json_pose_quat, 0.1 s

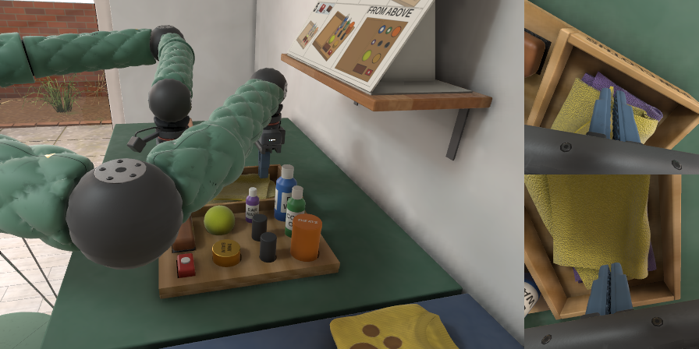R 810 -115 71, 0 0 -100, -1 100 0, 2. L 598 -140 54, 0 0 -100, -27 96 0, 5. Base. Camera 587 -893 460, 24 86 -44, 97 -25 4
{"right": {"position": [0.810, -0.115, 0.071], "rotation": [0.002, 0.004, -1.000, -0.002], "gripper": 0.002}, "left": {"position": [0.598, -0.140, 0.054], "rotation": [0.000, 0.138, -0.990, 0.001], "gripper": 0.005}, "base": [0.000, 0.000, 0.000]}

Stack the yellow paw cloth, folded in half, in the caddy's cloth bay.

{"right": {"position": [0.810, -0.114, 0.071], "rotation": [0.001, 0.004, -1.000, -0.002], "gripper": 0.006}, "left": {"position": [0.601, -0.145, 0.054], "rotation": [0.001, 0.160, -0.987, 0.000], "gripper": 0.003}}
